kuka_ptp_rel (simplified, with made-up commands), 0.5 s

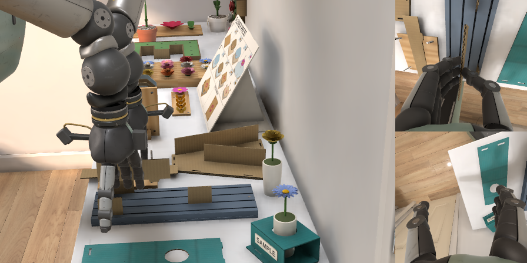R joints -36 135 21 115 -54 22 55, 475 -362 225, 0 0 -100, 0 100 0, 126, tips 0 -75 145, 23 74 147, 0 74 147, -23 74 147. L joints 105 0 -114 105 -70 11 -67, 413 -8 134, -2 14 -99, 20 -97 -14, 0, tips 0 9 144, 23 -7 146, 0 -7 146, -23 -7 146. Torso joints 753. Camera 776 -1331 771, -15 91 -39, 99 15 -3

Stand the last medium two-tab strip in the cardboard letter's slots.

R: PTP_REL {A1 -0.04, A2 0.09, A3 0.08, A4 0.01, A5 0.00, A6 0.01, A7 0.10}
L: PTP_REL {A1 0.24, A2 3.10, A3 -0.98, A4 0.56, A5 0.15, A6 -0.16, A7 -1.39}
